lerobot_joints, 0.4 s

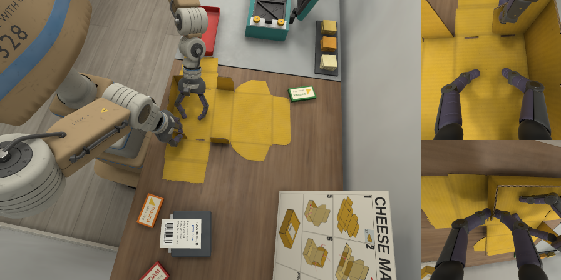R joints 85 10 -114 89 -51 -12 68, 406 -65 59, 18 20 -96, -17 97 17, 0, tips 0 -7 146, 0 8 146. L joints 65 18 -98 72 -37 2 145, 418 28 18, 7 -58 -81, -99 -13 0, 40, tips 0 28 146, 0 -29 146. Torso joints 564. Base. Camera 584 -284 724, -10 32 -94, 97 25 -2
{"right_j1.pos": 85.3, "right_j2.pos": 9.6, "right_j3.pos": -113.8, "right_j4.pos": 88.5, "right_j5.pos": -51.5, "right_j6.pos": -12.2, "right_j7.pos": 68.1, "right_grip.pos": 0, "right_thumb_x.pos": 0.0, "right_thumb_y.pos": -6.5, "right_thumb_z.pos": 145.6, "right_index_x.pos": 0.0, "right_index_y.pos": 7.7, "right_index_z.pos": 146.4, "left_j1.pos": 65.1, "left_j2.pos": 18.0, "left_j3.pos": -98.2, "left_j4.pos": 71.7, "left_j5.pos": -36.9, "left_j6.pos": 2.0, "left_j7.pos": 145.2, "left_grip.pos": 32, "left_thumb_x.pos": 0.0, "left_thumb_y.pos": 28.4, "left_thumb_z.pos": 145.9, "left_index_x.pos": 0.0, "left_index_y.pos": -28.5, "left_index_z.pos": 146.1, "t1.pos": 563.8, "forward.pos": 0.0, "left.pos": 0.0, "turn_left.pos": 0.0}

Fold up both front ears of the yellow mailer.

{"right_j1.pos": 86.6, "right_j2.pos": 11.2, "right_j3.pos": -112.9, "right_j4.pos": 94.6, "right_j5.pos": -53.4, "right_j6.pos": -14.4, "right_j7.pos": 71.8, "right_grip.pos": 4, "right_thumb_x.pos": 0.0, "right_thumb_y.pos": -11.2, "right_thumb_z.pos": 145.8, "right_index_x.pos": 0.0, "right_index_y.pos": 12.5, "right_index_z.pos": 146.9, "left_j1.pos": 64.0, "left_j2.pos": 16.9, "left_j3.pos": -99.0, "left_j4.pos": 69.6, "left_j5.pos": -36.2, "left_j6.pos": 1.6, "left_j7.pos": 144.4, "left_grip.pos": 56, "left_thumb_x.pos": 0.0, "left_thumb_y.pos": 35.3, "left_thumb_z.pos": 147.9, "left_index_x.pos": 0.0, "left_index_y.pos": -51.4, "left_index_z.pos": 148.1, "t1.pos": 563.3, "forward.pos": 0.0, "left.pos": 0.0, "turn_left.pos": 0.0}
